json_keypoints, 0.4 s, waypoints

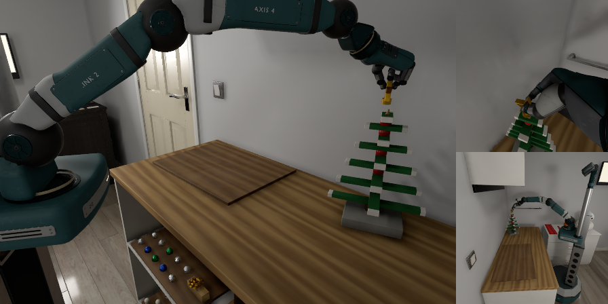R 872 73 1210, 39 51 -77, 79 -62 0, 3, tips 15 31 124, 16 53 125, 6 45 63. Base. Camera 373 -594 1322, 12 93 -35, 99 -14 -4
{"arm": {"points": [824.7, 11.9, 1301.5, 862.7, 79.8, 1209.5, 880.7, 65.8, 1209.5], "thumb": [15.0, 31.2, 124.2], "index": [16.4, 53.2, 125.4], "middle": [6.4, 44.7, 62.8]}, "base": [0.0, 0.0, 0.000]}

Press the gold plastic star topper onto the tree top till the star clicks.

{"arm": {"points": [834.9, 14.2, 1300.0, 868.6, 76.1, 1202.3, 885.1, 64.8, 1202.9], "thumb": [16.7, 41.8, 121.2], "index": [18.5, 43.9, 122.0], "middle": [6.4, 44.8, 62.8]}, "base": [-0.1, 0.0, 0.001]}
